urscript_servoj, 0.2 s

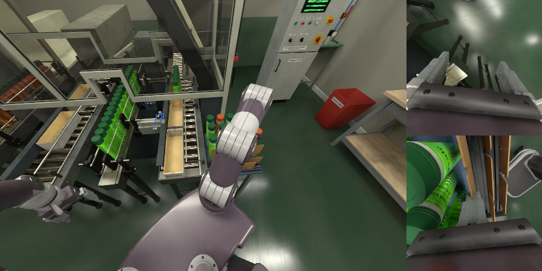R joints 74 33 31 94 7 24 -131, 170 -545 173, 4 4 -100, -77 64 0, 2. L joints 4 16 18 109 0 37 -4, 411 213 309, 0 0 -100, 0 100 0, 94. Torso joints 843. Base. Head -45 52. Camera -5 -55 907, 44 -43 -79, -71 -71 0
servoj([1.2991, 0.5727, 0.5363, 1.6483, 0.1174, 0.4147, -2.2897]) # right
rq_move(250) # right
servoj([0.0726, 0.2757, 0.3113, 1.9037, -0.0003, 0.6522, -0.0724]) # left
rq_move(0) # left
set_torso([0.843])
set_base([0.000, 0.000, 0.0000])
set_head([-0.7846, 0.9070])

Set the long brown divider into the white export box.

servoj([1.2771, 0.4423, 0.4944, 1.7197, 0.0959, 0.5236, -2.2455]) # right
rq_move(255) # right
servoj([0.0718, 0.2755, 0.3111, 1.9036, 0.0003, 0.6525, -0.0721]) # left
set_base([0.000, 0.000, 0.0006])
